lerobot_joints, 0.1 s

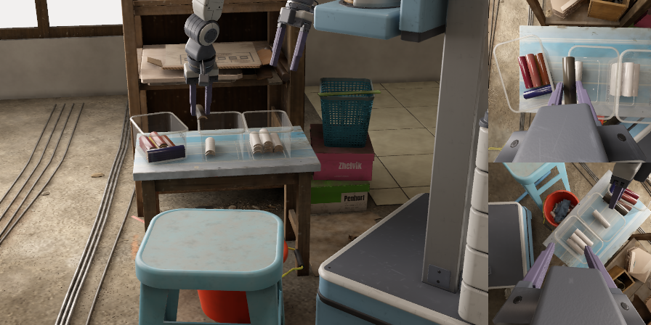R joints -17 47 122 -95 -18 31, 629 -1 592, 5 34 -94, 99 -14 0, 60. L joints 1 73 89 -100 -13 63, 793 142 474, 27 -22 -94, -62 -79 1, 25. Torso joints 504. Camera -423 1443 1044, 59 -72 -38, -78 -63 -1
{"right_j1.pos": -16.7, "right_j2.pos": 47.3, "right_j3.pos": 122.4, "right_j4.pos": -94.6, "right_j5.pos": -18.4, "right_j6.pos": 30.8, "right_grip.pos": 76, "left_j1.pos": 1.4, "left_j2.pos": 72.8, "left_j3.pos": 89.2, "left_j4.pos": -100.3, "left_j5.pos": -13.3, "left_j6.pos": 63.0, "left_grip.pos": 32, "t1.pos": 504.3}

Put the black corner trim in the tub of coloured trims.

{"right_j1.pos": -16.7, "right_j2.pos": 47.3, "right_j3.pos": 122.4, "right_j4.pos": -94.7, "right_j5.pos": -18.4, "right_j6.pos": 30.8, "right_grip.pos": 76, "left_j1.pos": 4.8, "left_j2.pos": 77.7, "left_j3.pos": 73.3, "left_j4.pos": -136.6, "left_j5.pos": -17.1, "left_j6.pos": 103.7, "left_grip.pos": 26, "t1.pos": 504.3}
